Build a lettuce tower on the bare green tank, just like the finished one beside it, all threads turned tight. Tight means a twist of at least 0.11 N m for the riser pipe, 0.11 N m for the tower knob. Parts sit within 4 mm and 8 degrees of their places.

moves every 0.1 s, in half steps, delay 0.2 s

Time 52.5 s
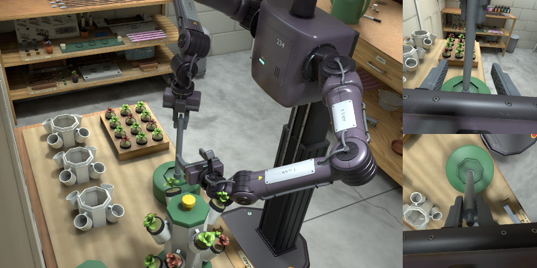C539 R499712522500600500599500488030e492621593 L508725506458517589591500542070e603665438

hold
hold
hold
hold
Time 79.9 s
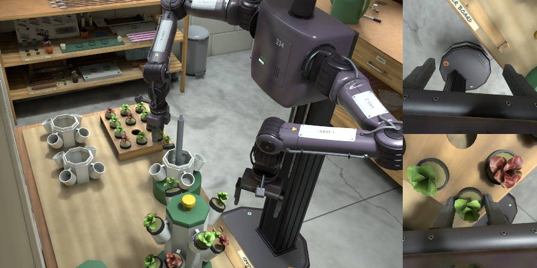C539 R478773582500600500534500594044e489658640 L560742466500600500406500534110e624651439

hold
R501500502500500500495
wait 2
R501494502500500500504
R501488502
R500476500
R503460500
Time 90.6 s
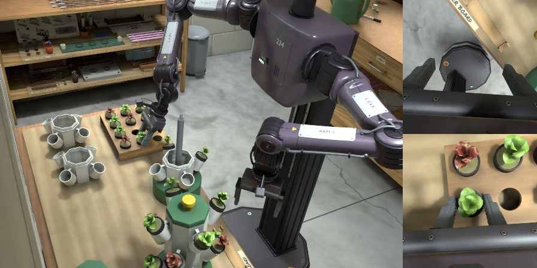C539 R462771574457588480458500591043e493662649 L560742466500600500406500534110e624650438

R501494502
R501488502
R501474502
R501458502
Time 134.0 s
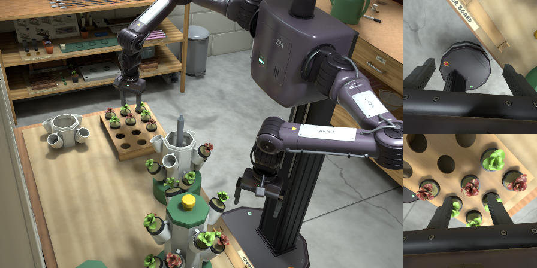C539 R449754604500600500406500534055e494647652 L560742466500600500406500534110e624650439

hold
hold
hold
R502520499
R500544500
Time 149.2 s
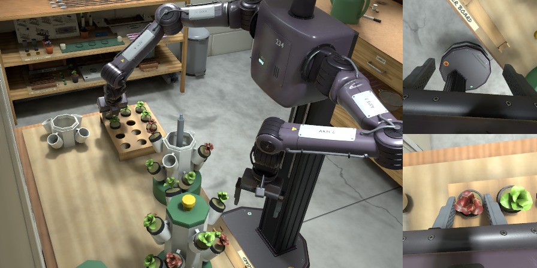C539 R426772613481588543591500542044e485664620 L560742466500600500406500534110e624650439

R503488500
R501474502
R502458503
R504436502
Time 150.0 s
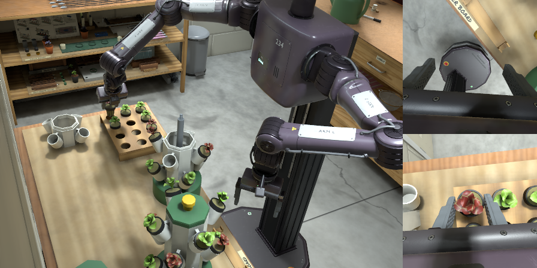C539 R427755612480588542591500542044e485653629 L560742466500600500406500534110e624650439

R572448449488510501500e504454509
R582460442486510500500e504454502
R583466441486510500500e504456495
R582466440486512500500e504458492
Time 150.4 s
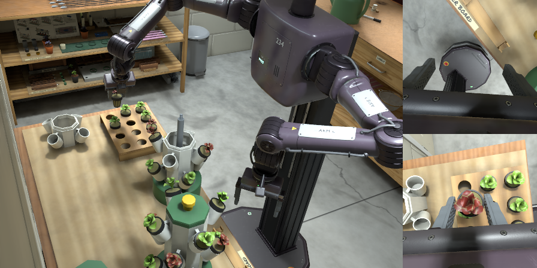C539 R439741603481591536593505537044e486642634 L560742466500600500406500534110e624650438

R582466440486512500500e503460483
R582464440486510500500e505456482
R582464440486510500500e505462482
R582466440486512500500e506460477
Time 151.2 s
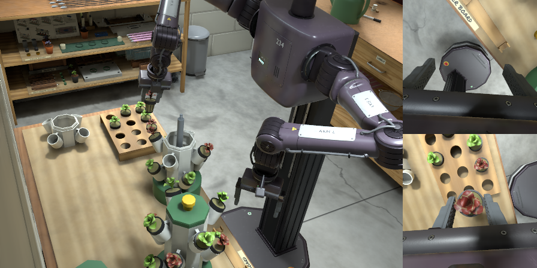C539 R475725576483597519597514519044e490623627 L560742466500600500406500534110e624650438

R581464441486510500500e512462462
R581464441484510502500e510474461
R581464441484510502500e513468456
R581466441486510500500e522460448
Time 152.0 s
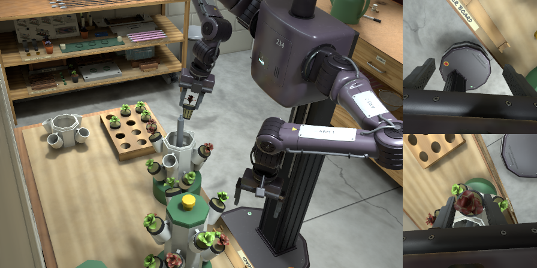C539 R509711549481598501598519501044e496609606 L560742466500600500406500534110e624650438

hold
hold
hold
hold
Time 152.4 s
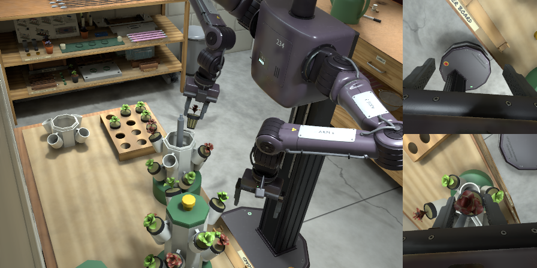C539 R510716545482598500598518499044e495611603 L559742466500600500406500534110e623650438

hold
R496514515
R492530527
R492536516
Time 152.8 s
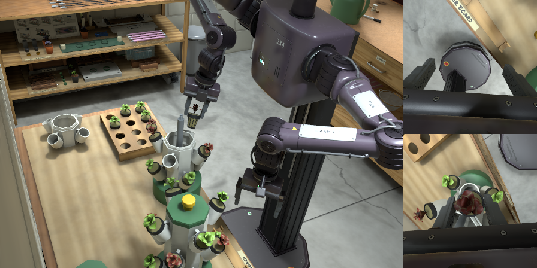C539 R510716545481598500598519499044e494612603 L560742466500600500406500534110e624650438

R494534495
R496532483
R496532481e498516470
R495526486
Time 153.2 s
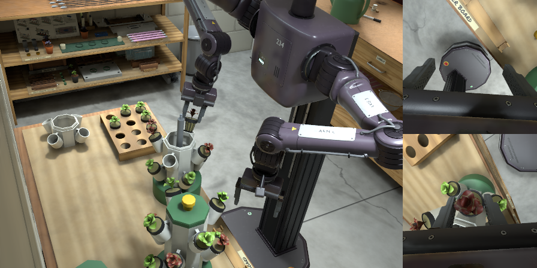C539 R508724546482598500598518499044e492617601 L560742466500600500406500534110e624650438

R497516492
hold
hold
hold
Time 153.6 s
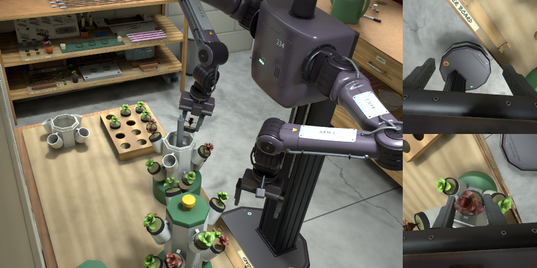C539 R507729543481598500598519499044e492619597 L560742466500600500406500534110e624650438

R501500502
R501500502500500500511
hold
hold
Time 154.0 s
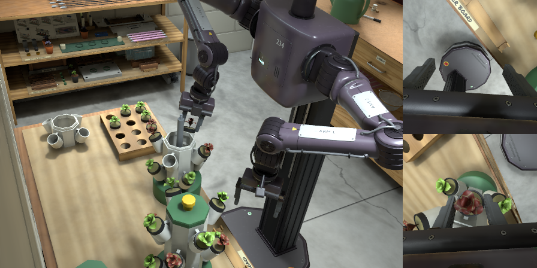C539 R507730543481598500598519499044e492619597 L560742466500600500406500534110e624650438

hold
hold
hold
hold
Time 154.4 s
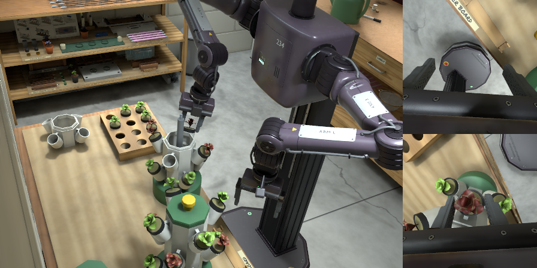C539 R507730543482598500598518499055e492619597 L560742466500600500406500534110e624650438

hold
R507466510
R513436518
R514430530501496502500
R510442542504488502500
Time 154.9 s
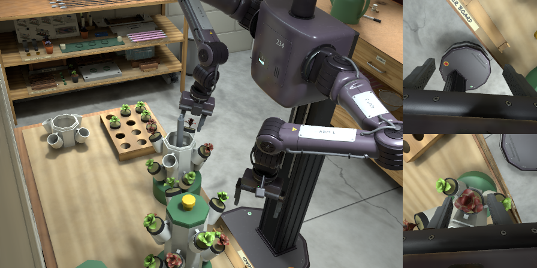C539 R508725544481598500598519499055e493615601 L560742466500600500406500534110e624650438

R499472544508484501500e510476532
R485502545511480502500
R468528555515468504500
R452546568519458506500
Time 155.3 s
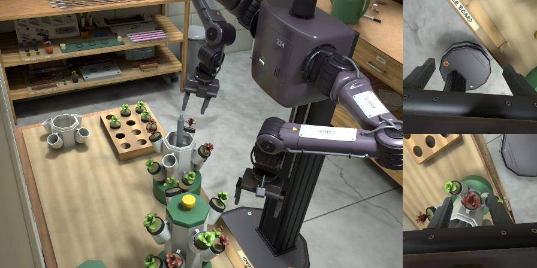C539 R509715553480598502598520509055e495610609 L560742466500600500406500534110e624650438

R444556574522454507500e488518518
R440558571522454507500e484528519
R439558570522452507500e476550529
R439558570522452507500e476560539
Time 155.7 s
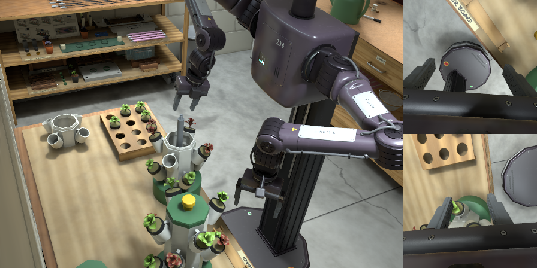C539 R497726567474596509588519542055e492615614 L560742466500600500406500534110e624650438

R439558570522454507500e478566549
R438558568522452507500e484568558
R440558567522452507500e492570565
R441556566522454507500e500574573
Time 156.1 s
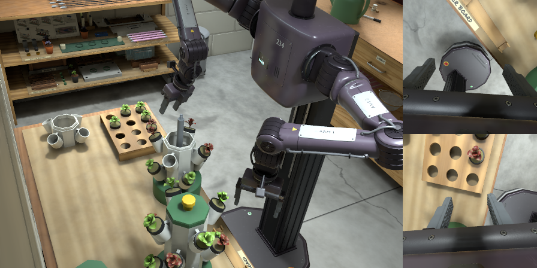C539 R484739581466593515567513573055e487629625 L560742466500600500406500534110e624650438

R450548557519460506500e508566570
R461538545515468504500e513554560
R478520525508482504500e510530535
R494504509
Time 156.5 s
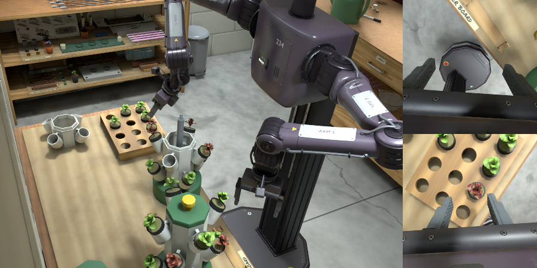C539 R472751594458589516539502592055e489643641 L560742466500600500406500534110e624650438

R502498499500498500500
hold
hold
R501522502e499520498
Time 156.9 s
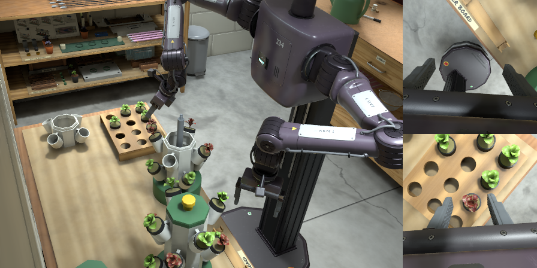C539 R470753596456588516534500594055e489644642 L560742466500600500406500534110e624650438

R501544502e497542500
R501556504e501554504
R501556504e506554505
R503546505e506544508
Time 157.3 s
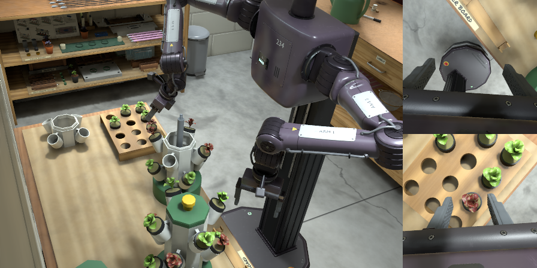C539 R470759596456588516534500594055e489651643 L560742466500600500406500534110e624650438

R502534503e507536507
R501526502e505526504
R503522500e503520500
R500512500
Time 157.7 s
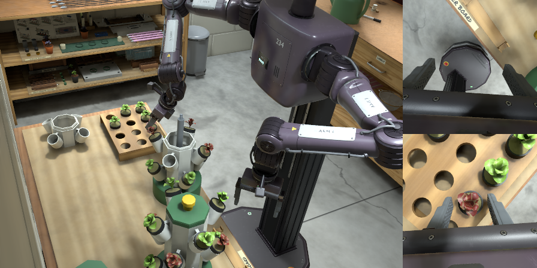C539 R470769597456588516534500594055e491660644 L560742466500600500406500534110e624650438

hold
hold
R503498500500500500495
hold
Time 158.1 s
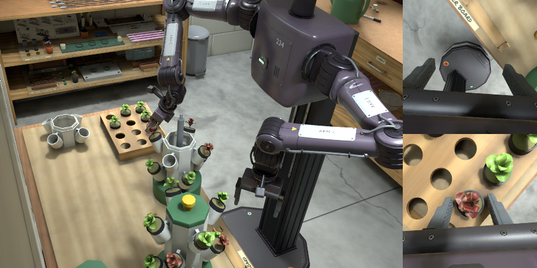C539 R470772597456588516534500594055e491661644 L560742466500600500406500534110e624650438

hold
R501500502
hold
R501500502500500500495
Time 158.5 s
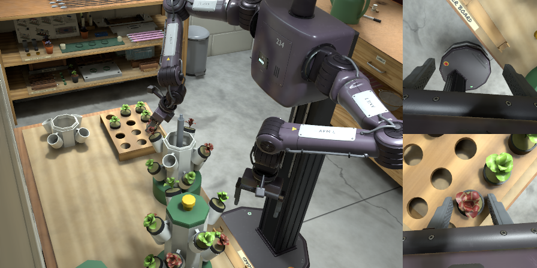C539 R470771597456588516534500594050e491661644 L560742466500600500406500534110e624650438

hold
R503498500498500501495
hold
R501498502500500500495
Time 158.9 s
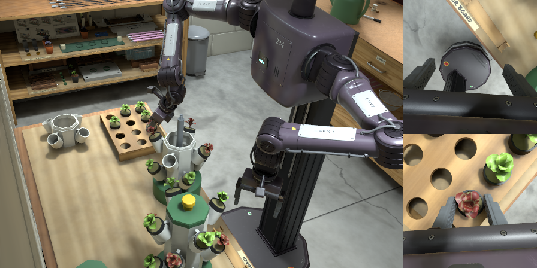C539 R470772597456588516534500594044e491661644 L560742466500600500406500534110e624650438

hold
R501500502500500500495
hold
hold
R503494500
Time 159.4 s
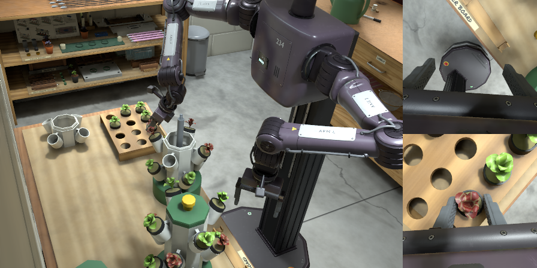C539 R470772597456588516534500594043e491661644 L560742466500600500406500534110e624650438

R503486500
R501474502
R501460502
R501436502
R502416499
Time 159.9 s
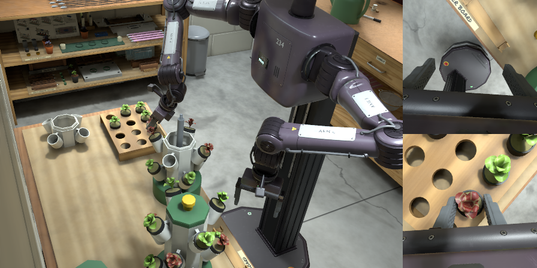C539 R470768597456588516534500594043e492659647 L560742466500600500406500534110e624650438

R504404488502494499500
R506404474504486495500e494458495
R509414454504478492500e484442470
R513426439505470489500e479428449
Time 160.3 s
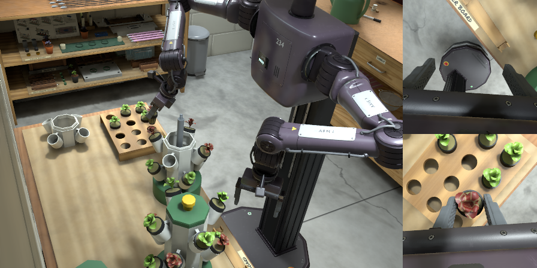C539 R470749595456589514531500595043e493651650 L560742466500600500406500534110e624650438

R515434431506468488500e481422442
R517436430506466488500e489426442
R516438432506466488500e496434449
R517438434505466489500e503436452
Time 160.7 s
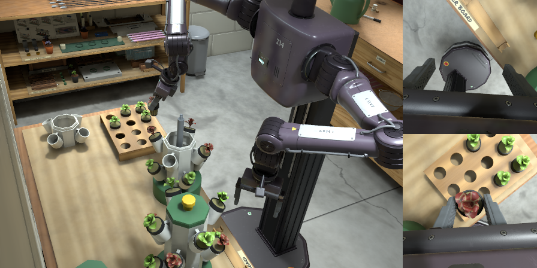C539 R473733581461591509508494599043e489635638 L560742466500600500406500534110e624650438

R516438432504466488500e507440454
R514438434505466487500e507452458
R514440434506466488500e511452456
R515442431505466489500e514448451
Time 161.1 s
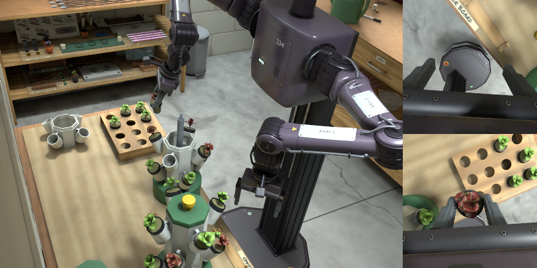C539 R476719566468595503481490598043e490622628 L560742466500600500406500534110e624650438

R517448430504466488500e513460449
R518456429504466488500
R519468426505466489500
R518478424505466489500
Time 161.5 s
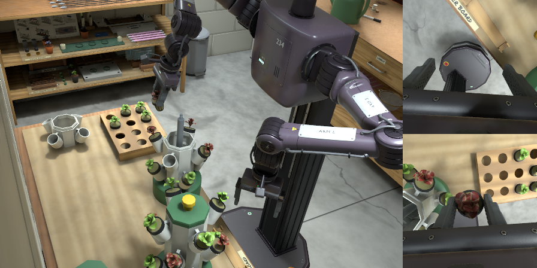C539 R479707550476597500456489589043e493613617 L560742466500600500406500534110e624650438

R517490420505466489500
R517500417505468489500
R519508416505468489500e514506412
R521510415504466488500e520508410
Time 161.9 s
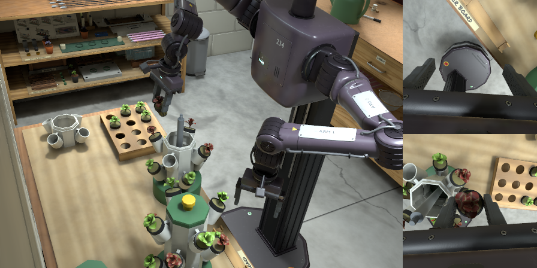C539 R483704532485599499433490574043e494612601 L560742466500600500406500534110e624650438

R521512415504466488500
R519512416505466489500
R520516417505466489500
R520520425503468490500
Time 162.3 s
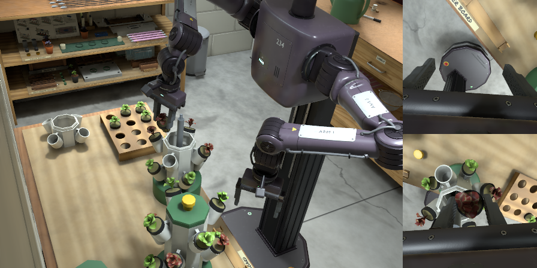C539 R487706512494600501416495554043e500615581 L560742466500600500406500534110e624650438

R518536456503478493500
R513548491502488496500
R506534505
hold
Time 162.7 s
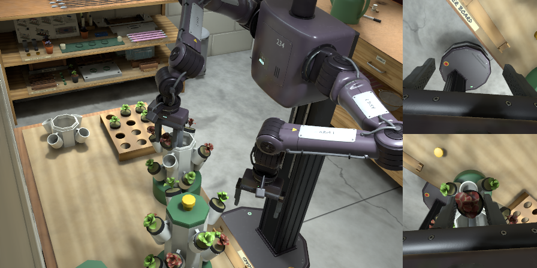C539 R491713498501600504406499535043e505621568 L560742466500600500406500534110e623650438

R502498506
hold
R501500502
R498514490
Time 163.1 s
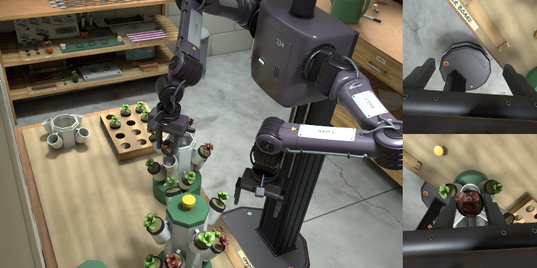C539 R491716499501600504406500534043e505622568 L560742466500600500406500534110e623650438

R496528483
R499534496
R505534514
R507534524
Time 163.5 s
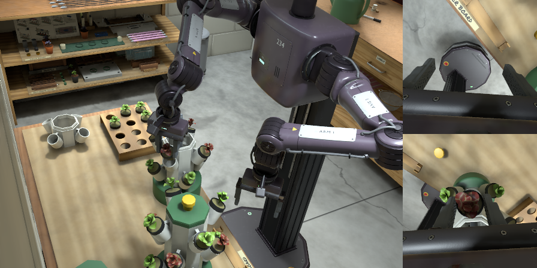C539 R491720496501600504406500534043e506626564 L560742466500600500406500534110e623650438

R507532524
R507524520
R506516513
hold
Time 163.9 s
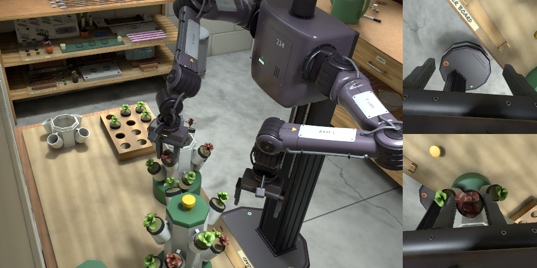C539 R492728500501600504406500534043e503629567 L560742466500600500406500534110e623650438

hold
R501498504
hold
hold
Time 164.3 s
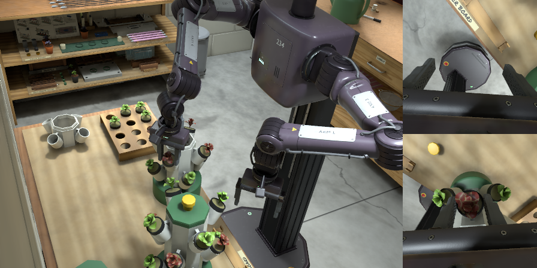C539 R492730500501600504406500534043e502629567 L560742466500600500406500534110e624650438

hold
R501498504
hold
R501498504
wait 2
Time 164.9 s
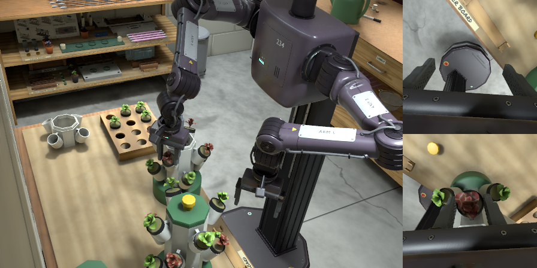C539 R492730501501600504406500534043e502629568 L560742466500600500406500534110e623650438

R501498504500498500512
hold
hold
hold
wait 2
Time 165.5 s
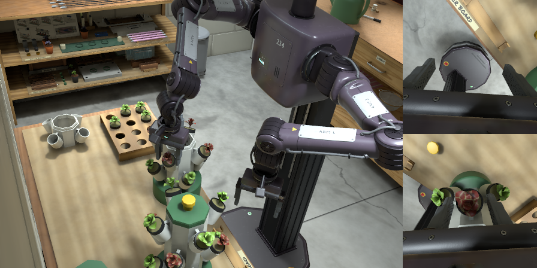C539 R492729501501600504406500534055e502629568 L560742466500600500406500534110e623650438

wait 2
R500468497
R495438489497502500500
R481430484497504502500
R467440484495504503503
R461464490495506503500
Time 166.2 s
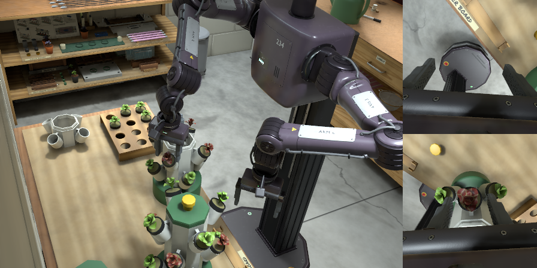C539 R491721499501600503406500535055e504624568 L560742466500600500406500534110e624650438

R456486504495508506508
R450498533491510509500
R443500557488512511505
R452498563489512508500
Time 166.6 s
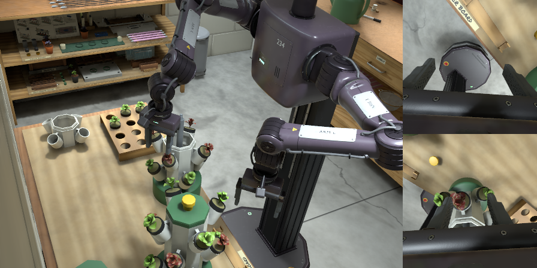C539 R482715497497600499408497539063e502622572 L560742466500600500406500534110e623650438

R467498557490510507503
R470498555491510509500
R465502559491510509505
R456510570490512510500
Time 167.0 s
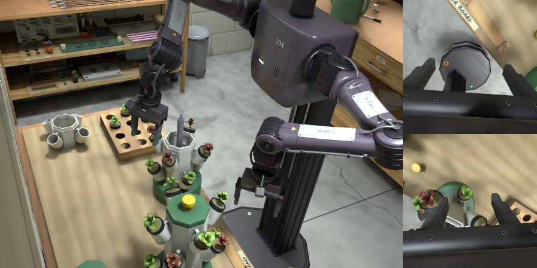C539 R471715510490599491412495547068e494620588 L560742466500600500406500534110e624650438

R444516581488516511504
R437524581488516511500
R435530578488514511504
R433534572486514512500
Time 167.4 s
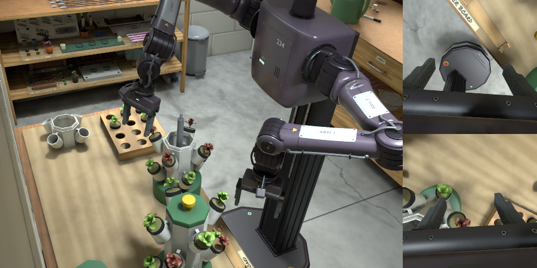C539 R460717525481597485418493557077e489622606 L560742466500600500406500534110e624650438

R432536567486516512505
R432538567488516511500e490556569
R433538569488514511504e491574575
R430540571488516514500
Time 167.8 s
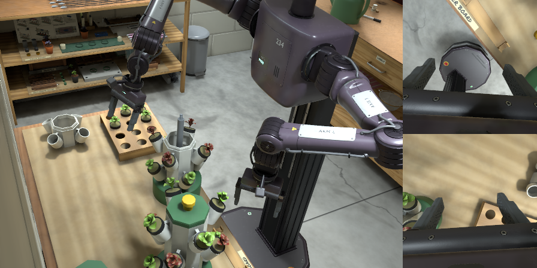C539 R445725541471593478426492567086e486630623 L560742466500600500406500534110e624650439

R430538571488516514504
R433538569486514512500e507544549
R434536566486514512504e509552547
R432536567486516512500e512540538
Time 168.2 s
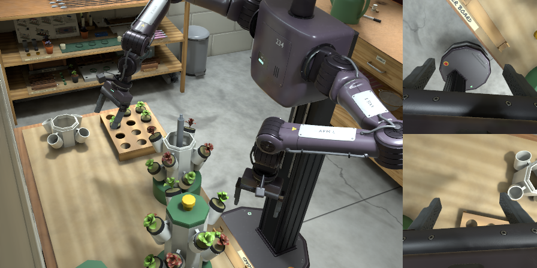C539 R430734556460588474435492575094e487641637 L560742466500600500406500534110e624650439

R431538568486516512505
R432538567488514511500
R432536567486514512504
R433536569488514514500
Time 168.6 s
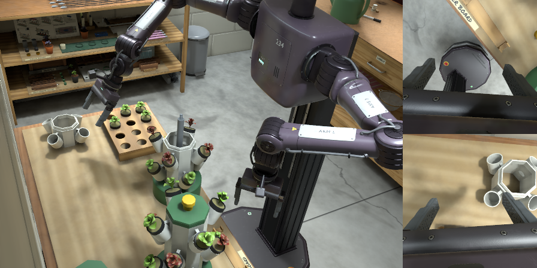C539 R414743570449581471445495583103e490650644 L560742466500600500406500534110e624650439

R437536567489514512503
R444530556488514511500
R458522544491510509500
R477510523496506505500
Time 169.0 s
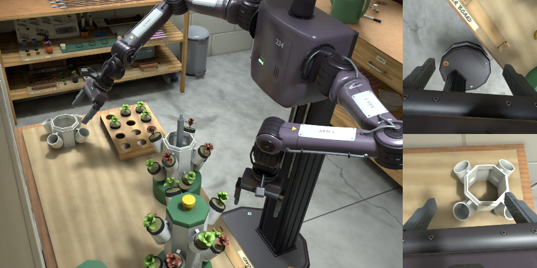C539 R399752585439573470454498589110e491657645 L560742466500600500406500534110e624650439

hold
R503496498498500501500
R504496499
hold
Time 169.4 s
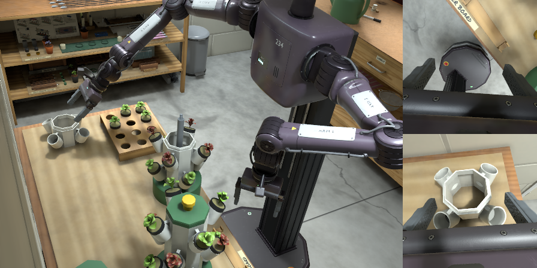C539 R394754589436571470458500591110e491659644 L560742466500600500406500534110e624650439

hold
hold
R503498498
R502498496
hold
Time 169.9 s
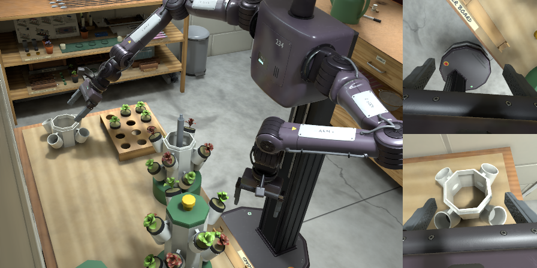C539 R395754589436570470458500591110e491659644 L560742466500600500406500534110e624650438

R503498500
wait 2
R493516493
R482536485500498500500
R478544483
